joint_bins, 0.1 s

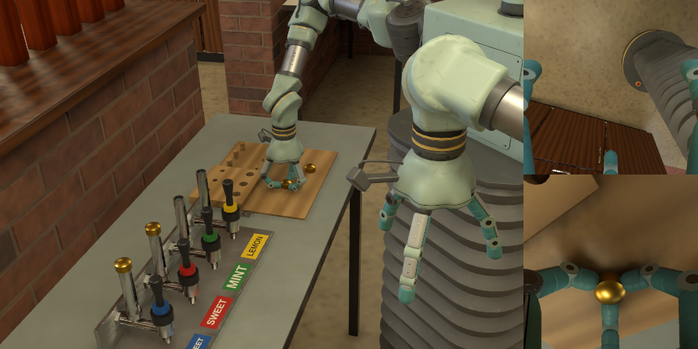R joints 68 98 -122 117 -131 48 38, 174 -518 0, 0 0 -100, -94 35 0, 24, tips 0 -21 132, 17 10 131, -17 9 132. L joints 103 48 -80 120 -118 127 -60, 399 213 354, 0 0 -100, 0 -100 0, 142, tips 0 82 147, 71 -41 147, -71 -41 147. Torso joints 460. Base. Camera 862 665 849, -40 -76 -51, -87 50 -6

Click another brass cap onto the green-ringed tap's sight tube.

128 131 133 131 129 134 122 17 128 128 128 128 128 128 128 128 128 128 128 128 128 128 128 128 255 128 128 128 128 128 128 128 128 128 128 128 128 128
